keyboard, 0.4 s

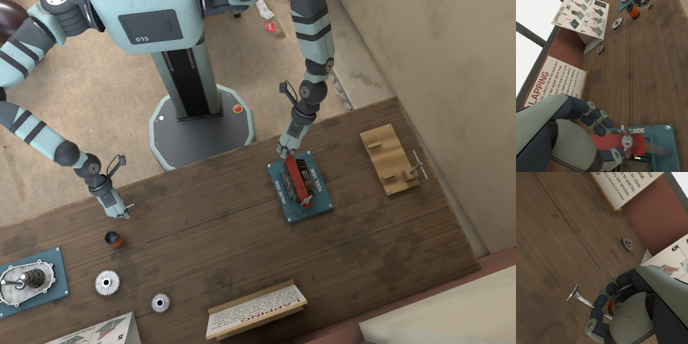R -431 1288 298, 0 100 1, 44 1 -90, 0, tips 15 32 90, 17 44 92, 5 37 53, -8 35 47. L 58 1154 449, 1 100 0, 50 -1 87, 25, tips 12 -20 104, 20 -59 105, 5 -58 105, -9 -34 55. Base. Camera 1335, -2 95 31, 100 2 0

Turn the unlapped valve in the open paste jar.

R> d1 r14 s2 e6 L> x1
